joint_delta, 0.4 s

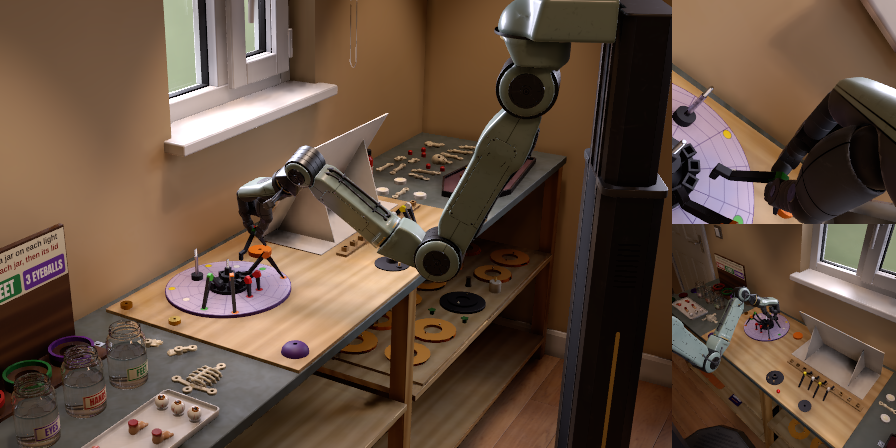R joints 9 17 109 -27 -82 15, 659 -184 135, 9 -27 -96, 81 -54 23, 0, tips 20 45 148, 22 67 150, 8 54 75, -13 52 67. Torso joints 584. Base. Camera 281 1857 979, 9 -92 -37, -100 -10 1

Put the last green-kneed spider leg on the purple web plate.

R499500489507516502501t502509497i501490497m500500500r500500500 B500500500
